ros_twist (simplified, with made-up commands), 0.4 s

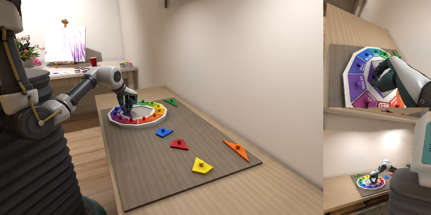R 389 -257 48, 2 1 -100, 99 10 2, 9, tips 15 33 124, 24 57 126, 7 58 126, -10 40 64, -21 39 58. Base. Camera -254 -800 407, 81 44 -39, 47 -88 -3

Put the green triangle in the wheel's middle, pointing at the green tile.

twist: {linear: {x: 0.007, y: -0.003, z: 0.049}, angular: {x: 0.00, y: 0.00, z: -0.01}}
gripper: {position: 0.023}
thumb: {thumb_x: 0.000, thumb_y: -0.006, thumb_z: 0.000}
index: {index_x: 0.000, index_y: 0.016, index_z: -0.001}
middle: {middle_x: 0.000, middle_y: 0.014, middle_z: -0.001}
ring: {ring_x: 0.000, ring_y: 0.000, ring_z: 0.003}
little: {little_x: -0.001, little_y: 0.000, little_z: 0.006}
cmd_vel: {linear: {x: 0.000, y: 0.000}, angular: {z: 0.000}}
